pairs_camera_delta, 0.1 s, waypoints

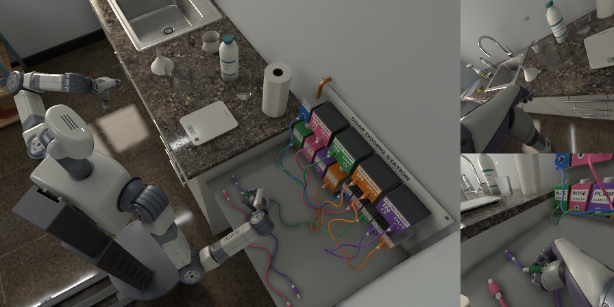R 74 177 1463, -51 1 86, 62 -69 37, 1, tips 12 35 124, 18 58 126, 7 44 69, -10 40 62, -21 40 56. L -481 -224 1425, 4 50 87, -46 78 -42, 96, tips 15 12 123, 21 -106 124, 4 -106 125, -13 -107 122, -28 -104 102. Base. Camera 1375, -4 -50 -87

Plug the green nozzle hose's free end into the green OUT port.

R: position x=+18 y=-25 z=-44 rotation rx=-0.3 ry=+3.7 rz=+9.6 grip=-1 thumb thumb_x=+5 thumb_y=+22 thumb_z=-8 index index_x=+2 index_y=-22 index_z=-9 middle middle_x=+0 middle_y=+0 middle_z=-4 ring ring_x=+0 ring_y=+1 ring_z=-4 little little_x=+0 little_y=+0 little_z=-3 | L: position x=+0 y=+0 z=+0 | base forward=+0 left=+0 turn_left=+0.0
